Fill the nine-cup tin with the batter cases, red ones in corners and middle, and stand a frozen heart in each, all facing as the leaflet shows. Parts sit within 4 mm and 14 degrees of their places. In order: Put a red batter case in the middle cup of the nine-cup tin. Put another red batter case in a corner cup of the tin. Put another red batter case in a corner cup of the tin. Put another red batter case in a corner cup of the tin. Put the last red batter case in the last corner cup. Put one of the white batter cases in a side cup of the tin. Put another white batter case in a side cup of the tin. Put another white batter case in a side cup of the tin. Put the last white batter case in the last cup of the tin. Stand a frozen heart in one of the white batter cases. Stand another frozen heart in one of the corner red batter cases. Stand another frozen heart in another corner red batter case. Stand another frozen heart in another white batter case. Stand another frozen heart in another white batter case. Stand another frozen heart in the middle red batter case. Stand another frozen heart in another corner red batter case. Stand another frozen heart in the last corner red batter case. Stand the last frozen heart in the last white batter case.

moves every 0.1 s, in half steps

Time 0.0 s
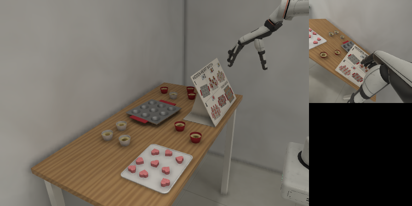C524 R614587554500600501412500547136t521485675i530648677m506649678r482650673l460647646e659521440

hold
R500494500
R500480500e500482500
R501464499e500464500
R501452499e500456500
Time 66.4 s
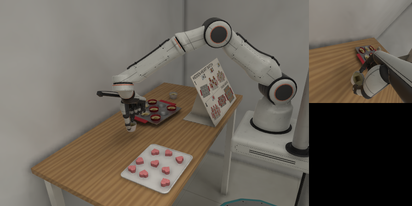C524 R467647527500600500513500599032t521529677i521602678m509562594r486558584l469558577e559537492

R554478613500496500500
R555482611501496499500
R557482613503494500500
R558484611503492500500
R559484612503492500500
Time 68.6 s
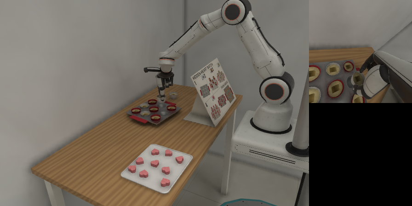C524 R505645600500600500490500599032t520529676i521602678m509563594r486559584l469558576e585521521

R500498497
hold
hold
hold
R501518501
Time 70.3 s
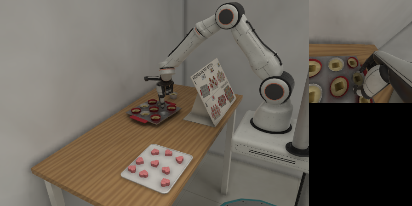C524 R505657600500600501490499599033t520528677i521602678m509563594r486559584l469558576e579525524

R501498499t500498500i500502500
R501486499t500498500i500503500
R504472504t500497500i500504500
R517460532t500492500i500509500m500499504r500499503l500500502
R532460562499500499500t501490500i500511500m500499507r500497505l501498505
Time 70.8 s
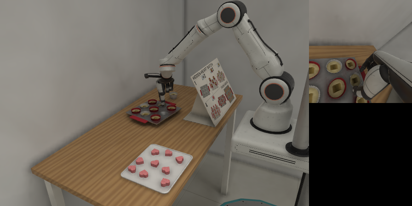C524 R506652603500600501490499599040t520523677i521608678m509562595r486559584l469557577e582524524

R543472589t501493500m500500508r500497505l501498505
R549488603500502500500m500500506r500498504l501498504
R552494606m500500504r500500503l501500503
R552492603r500500503
R547492590r500501502l500500502
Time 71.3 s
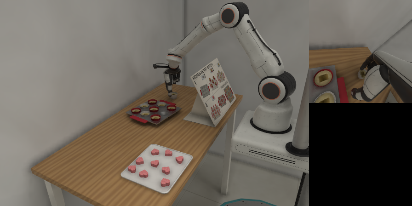C524 R518648627501600499490501600051t521516676i521616678m509562604r486556591l470555583e587526535

R538494574r500501502l500500501
R526494551
R517496529
R508498512
R503498506
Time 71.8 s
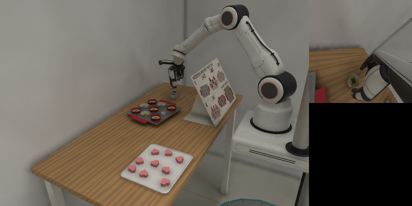C524 R525647643500600500490500600051t521516676i521616678m509562605r486557593l469555584e589529541

hold
hold
hold
hold
hold
R501498496
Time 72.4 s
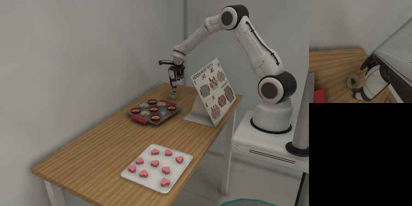C524 R525647643501600500490500600051t521516676i521616678m509562605r486557593l469555584e588529541

hold
hold
hold
R501516499t500506500i500495500
R501534496
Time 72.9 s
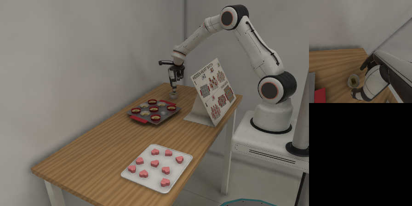C524 R525648643500600500490500600051t521516677i521616678m509562605r486557593l469555584e588530541

R501542496i500495500
R503536497t500504500i500495500
R503524497t500504500i500495500
R503516497t500504500i500495500
R501508499t500504500i500494500
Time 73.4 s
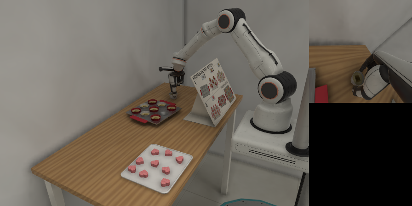C524 R525658642501600500490500600038t521525677i521606678m509562605r486557593l469555584e586533544

Rt500504500i500495500
Rt500505500i500494500
R501498499t500501500i500499500
Rt501503499i501495499m500500499r500500499l501500499
Rt501504499i501494499m500500496r500500496l501501496
R501496499t500506499m500500495
R500482497m500500495r500500496l501501496
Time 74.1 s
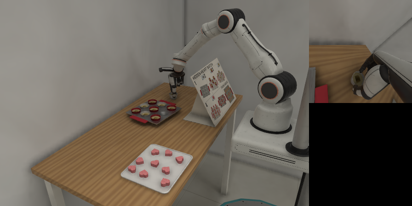C524 R525658642501600500490500600032t522528676i522601678m509562602r486557591l470556582e586533544

R500466492499504501500m500500496r500500496l500501497
R493454469500520500500m500500496r500501496l500501497
R486452441500540500500
R479458420500552500500t501505500m500501497r500502498l500501498
R477470413500558497500
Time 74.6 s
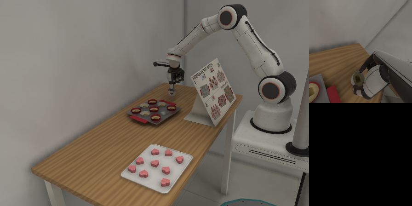C524 R523648634499600500511500599032t521528676i522601678m509562596r486558585l470557577e585528536

R477478410500560497500
R477482407499560499500
R478486406497562497500
R477488405497562497500
R476492402497562497500
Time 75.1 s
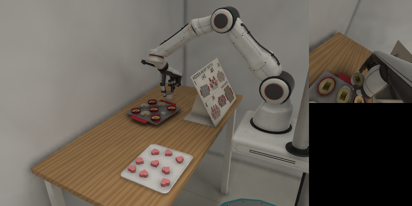C524 R516643607499600502568499573033t522528677i522601678m509563594r486559584l469558576e575530528

R478496403496562499500
R477500405496560499500
R478502406496558499500
R481508412496554499500
R484512426496544499500
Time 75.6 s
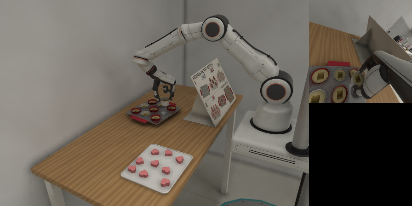C524 R510643581500600502597500526033t522528677i522601678m509563594r486559584l469558576e565538524

R490510449496530499500
R495508468497518500500
R498504485
R501502493497502500500
hold
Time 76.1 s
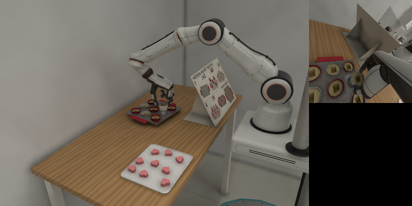C524 R508645573500600501599500510033t522528677i522601678m509563594r486559584l469558576e562541524

hold
hold
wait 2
R503498503
hold
hold
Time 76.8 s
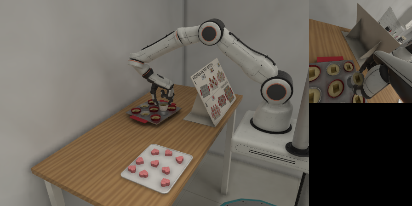C524 R508645573500600500599500510033t522528677i522601678m509563594r486559584l469558576e562541524

hold
R503518500
R504538501
R504544501
R504538501
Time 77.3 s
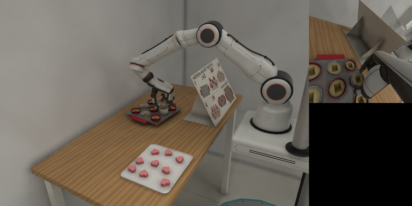C524 R508652574501600500599499510033t522528677i522601678m509563594r486559584l469558576e560544525

R503528500
R503518500
R504510498
R503506500
hold
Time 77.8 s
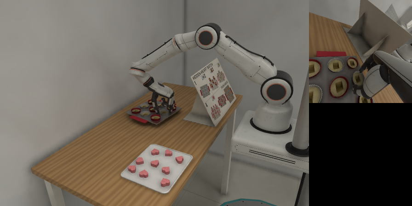C524 R509657574501600500599499510032t521529677i522601678m509563594r486559584l469558576e559546526

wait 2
Rt500502500i500497500
R503502500t501500500i500499500
Rt500499500i500501500
R501498499t500498500i500502500
R501486499t500498500i500503500
R503470494499496501500t500497500i500503500
